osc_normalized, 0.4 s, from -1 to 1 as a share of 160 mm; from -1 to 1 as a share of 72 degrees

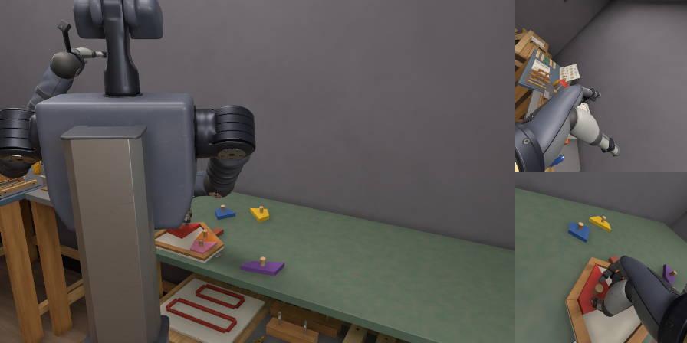R 571 -49 844, 19 -1 -98, 16 -99 4, 19, tips 15 23 124, 15 70 125, 7 44 65, -10 42 59, -22 41 54. L 573 187 1446, 82 -57 2, -57 -82 -2, 96, tips 15 12 123, 21 -106 124, 4 -106 125, -13 -107 122, -28 -104 102. Base. Camera -853 -199 1515, 94 -9 -32, -9 -100 1

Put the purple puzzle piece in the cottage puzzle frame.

[-0.001, -0.015, 0.108, 0.000, 0.000, 0.014, 0.57, -0.001, -0.001, 0.006, 0.000, 0.000, 0.000, -0.006, -0.003, 0.039, 0.001, -0.004, 0.020, -0.002, -0.001, 0.011, 0.000, 0.000, 0.000, 0.000, 0.000, 0.000, -1.00, 0.000, 0.000, 0.000, 0.000, 0.000, 0.000, 0.000, 0.000, 0.000, 0.000, 0.000, 0.000, 0.000, 0.000, 0.000, 0.000, 0.000, 0.000]
